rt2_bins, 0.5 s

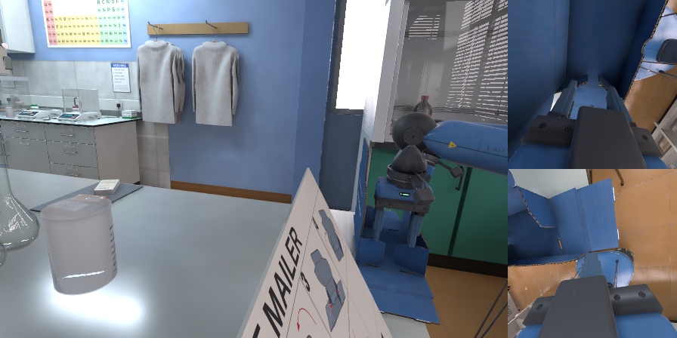R 375 -175 851, 27 25 -93, -4 -96 -27, 0. L 460 109 873, 1 -7 -100, -100 4 -1, 58. Base. Camera 609 737 1167, 24 -93 -26, -97 -25 3

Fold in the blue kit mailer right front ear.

0 131 162 126 129 129 129 255 128 128 128 128 128 128 91 128 128 128
